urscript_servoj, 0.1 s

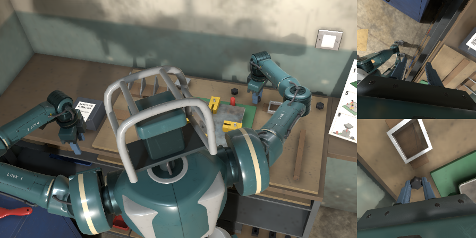R joints 75 50 -88 56 -92 77 141, 549 -446 35, 0 1 -100, -70 71 0, 29. L joints 130 63 -123 123 -74 84 129, 366 265 221, 0 0 -100, 96 -27 0, 48. Torso joints 490. Base. Camera -535 24 1280, 65 -8 -76, -22 -97 -9
servoj([1.3111, 0.8792, -1.5307, 0.9732, -1.6118, 1.3443, 2.4594]) # right
rq_move(189) # right
servoj([2.2613, 1.1005, -2.1414, 2.1527, -1.2865, 1.4627, 2.2434]) # left
rq_move(144) # left
set_torso([0.490])
set_base([0.000, 0.000, 0.0000])

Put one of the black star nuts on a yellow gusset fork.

servoj([1.3286, 0.8899, -1.5280, 0.9921, -1.6131, 1.3644, 2.4586]) # right
rq_move(254) # right
servoj([2.2617, 1.1016, -2.1415, 2.1536, -1.2867, 1.4629, 2.2435]) # left
set_base([0.000, 0.000, -0.0002])
